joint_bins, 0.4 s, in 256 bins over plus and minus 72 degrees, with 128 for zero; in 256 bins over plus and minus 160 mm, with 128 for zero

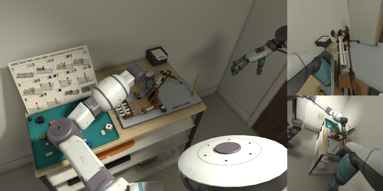R joints -22 127 52 65 149 -82 -83, 804 -449 222, 0 1 -100, 9 100 1, 119, tips 21 -14 152, 30 130 154, 6 130 155. L joints 111 40 -71 94 67 -63 37, 863 75 62, -6 -18 -98, -94 34 0, 22, tips 20 -35 153, 33 -78 154, 9 -78 154. Torso joints 291. Base. Camera -36 240 1015, 66 -9 -75, -10 -99 4

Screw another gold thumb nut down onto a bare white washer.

128 128 128 128 128 128 128 255 128 128 128 128 128 128 128 128 128 128 122 133 108 167 124 56 5 128 118 124 128 133 126 128 133 126 128 128 128 128
